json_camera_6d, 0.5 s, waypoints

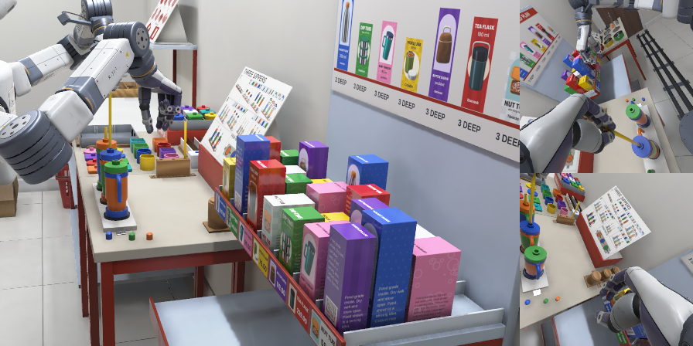R -233 -107 1354, -5 95 30, 52 -23 82, 24, tips 15 27 125, 24 66 125, 6 66 125, -10 40 66, -21 39 59. L -403 -234 1620, -6 95 30, -62 -27 74, 0, tips 15 -39 124, 24 -52 125, 6 -50 125, -10 -41 61, -22 -40 56. Base. Camera 1471, 5 -95 -29
{"right": {"position": [-0.233, -0.107, 1.354], "rotation": [-0.851, -0.193, 0.489, 0.524, -0.229, 0.821], "gripper": 0.024, "thumb": [0.015, 0.027, 0.125], "index": [0.024, 0.066, 0.125], "middle": [0.006, 0.066, 0.125], "ring": [-0.010, 0.040, 0.066], "little": [-0.021, 0.039, 0.059]}, "left": {"position": [-0.403, -0.234, 1.620], "rotation": [-0.781, 0.144, -0.607, -0.622, -0.267, 0.736], "gripper": 0.000, "thumb": [0.015, -0.039, 0.124], "index": [0.024, -0.052, 0.125], "middle": [0.006, -0.050, 0.125], "ring": [-0.010, -0.041, 0.061], "little": [-0.022, -0.040, 0.056]}, "base": [0.000, 0.000, 0.000]}

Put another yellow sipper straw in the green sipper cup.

{"right": {"position": [-0.233, -0.107, 1.355], "rotation": [-0.851, -0.193, 0.489, 0.524, -0.229, 0.821], "gripper": 0.024, "thumb": [0.015, 0.027, 0.125], "index": [0.024, 0.066, 0.125], "middle": [0.006, 0.066, 0.125], "ring": [-0.010, 0.040, 0.067], "little": [-0.021, 0.039, 0.059]}, "left": {"position": [-0.404, -0.222, 1.625], "rotation": [-0.781, 0.144, -0.608, -0.622, -0.265, 0.736], "gripper": 0.000, "thumb": [0.015, -0.042, 0.123], "index": [0.023, -0.049, 0.125], "middle": [0.006, -0.050, 0.125], "ring": [-0.010, -0.041, 0.061], "little": [-0.021, -0.040, 0.055]}, "base": [0.000, 0.000, 0.000]}
